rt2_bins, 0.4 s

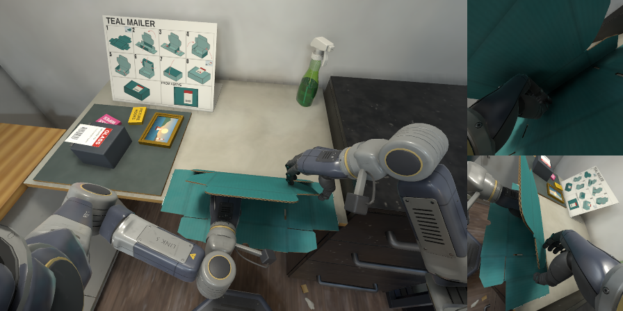R 390 -125 1016, 3 -6 -100, 51 86 -4, 60, tips 15 9 124, 21 84 126, 4 85 125, -12 85 122, -28 86 109. L 399 47 914, 63 2 -78, -78 -2 -63, 0, tips 13 -47 121, 22 -51 126, 4 -51 127, -12 -47 122, -28 -88 109. Base. Head 8 52. Camera 105 10 1476, 61 9 -79, 14 -99 0

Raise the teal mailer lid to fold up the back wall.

0 133 129 142 143 138 87 95 128 128 128 128 128 128 128 128 128 128 128 128 128 128 128 128 128 128 128 128 128 255 128 128 128 128 128 128 128 128 128 128 128 128 128 128 128 128 128 128 128 128
